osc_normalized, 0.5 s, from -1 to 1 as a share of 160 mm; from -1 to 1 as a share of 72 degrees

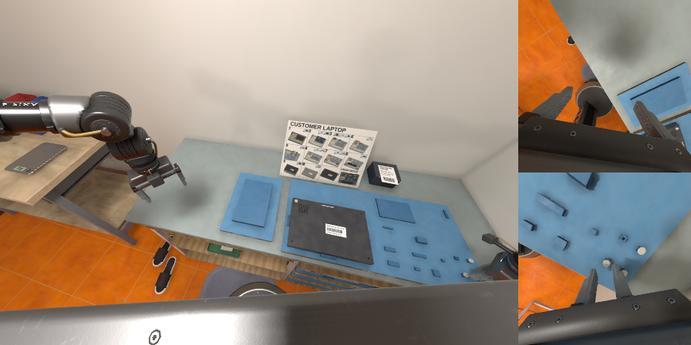R 184 -778 895, 0 0 -100, 50 -87 0, 26. L 455 296 1099, 0 0 -100, 54 -84 0, 110. Base. Camera 115 -4 1594, 63 -3 -78, -5 -100 0

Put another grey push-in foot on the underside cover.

[-0.007, -0.011, -0.070, 0.000, 0.000, 0.000, 0.52, -0.003, 0.001, -0.002, 0.000, 0.000, 0.000, -1.00, 0.000, 0.000, 0.000]
